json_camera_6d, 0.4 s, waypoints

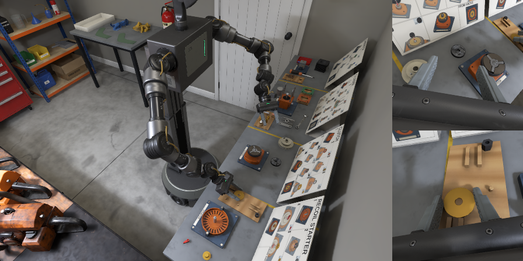R 217 323 1182, 78 61 18, -38 67 -64, 51. L 429 -46 1320, 20 96 -17, -98 19 -10, 66. Base. Camera 1100, -6 -70 -71
{"right": {"position": [0.217, 0.323, 1.182], "rotation": [0.504, -0.426, -0.751, -0.380, 0.672, -0.636], "gripper": 0.051}, "left": {"position": [0.429, -0.046, 1.320], "rotation": [0.067, -0.186, -0.980, -0.977, 0.188, -0.103], "gripper": 0.066}, "base": [0.000, 0.000, 0.000]}

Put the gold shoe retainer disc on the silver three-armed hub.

{"right": {"position": [0.222, 0.273, 1.156], "rotation": [0.505, -0.429, -0.749, -0.372, 0.676, -0.637], "gripper": 0.041}, "left": {"position": [0.429, -0.046, 1.320], "rotation": [0.067, -0.186, -0.980, -0.977, 0.188, -0.103], "gripper": 0.066}, "base": [0.000, 0.000, 0.000]}
